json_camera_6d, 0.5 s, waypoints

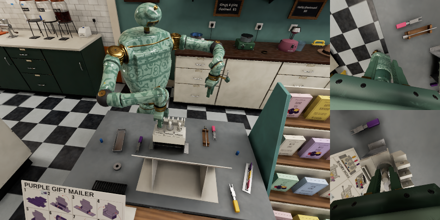R -25 83 937, 0 76 65, 24 -64 74, 21. L 305 -109 1075, -1 76 66, -62 51 -60, 34. Base. Camera 858, 1 -76 -66
{"right": {"position": [-0.025, 0.083, 0.937], "rotation": [-0.972, -0.150, 0.181, 0.235, -0.636, 0.735], "gripper": 0.021}, "left": {"position": [0.305, -0.109, 1.075], "rotation": [0.788, 0.411, -0.458, -0.616, 0.510, -0.601], "gripper": 0.034}, "base": [0.000, 0.000, 0.000]}

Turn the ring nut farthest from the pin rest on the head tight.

{"right": {"position": [-0.025, 0.079, 0.935], "rotation": [-0.987, 0.100, -0.122, -0.158, -0.651, 0.743], "gripper": 0.021}, "left": {"position": [0.305, -0.108, 1.075], "rotation": [0.788, 0.411, -0.459, -0.616, 0.510, -0.600], "gripper": 0.034}, "base": [0.000, 0.000, 0.000]}
